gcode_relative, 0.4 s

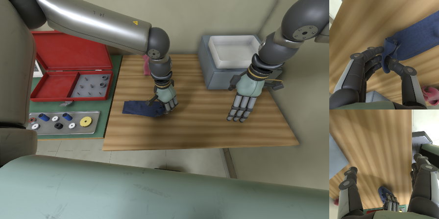R 448 -234 164, 1 1 -100, -100 3 -1, 126, tips 0 -76 145, 23 74 147, 0 73 147, -23 74 147. L 450 36 79, -5 -10 -99, 62 78 -10, 3, tips 0 9 144, 23 -10 146, 0 -12 146, -23 -11 147. Base. Camera 123 6 584, 52 6 -85, 11 -99 0

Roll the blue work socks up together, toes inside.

T1 G91 G1 X0.1 Y0.3 Z0.0
T2 G91 G1 X12.5 Y30.6 Z6.4 A-13.0 B10.4 C14.6 S0.0
